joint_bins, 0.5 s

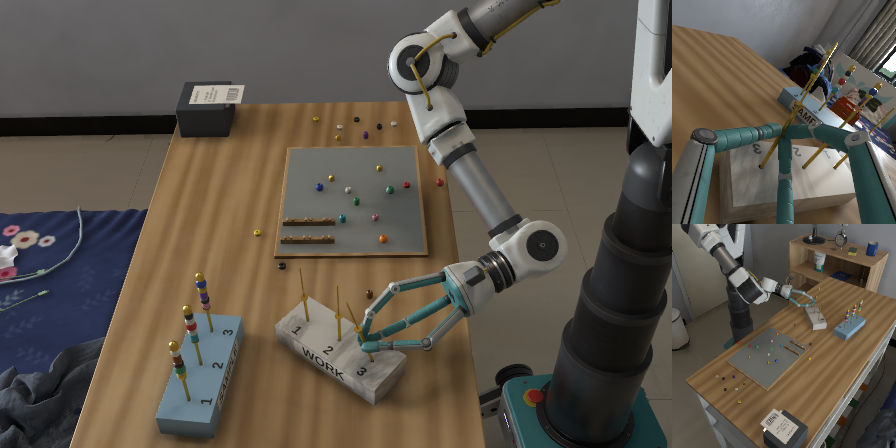R joints 56 9 -133 99 -31 -93 -146, 474 149 888, 92 29 -25, 29 -96 -1, 2, tips 0 -9 200, 5 4 199, -5 5 198. Torso joints 459. Base. Camera 552 836 1729, -4 -75 -66, -100 9 -4

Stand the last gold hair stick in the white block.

126 127 127 125 127 129 130 0 128 128 128 128 128 128 128 128 128 128 128 128 128
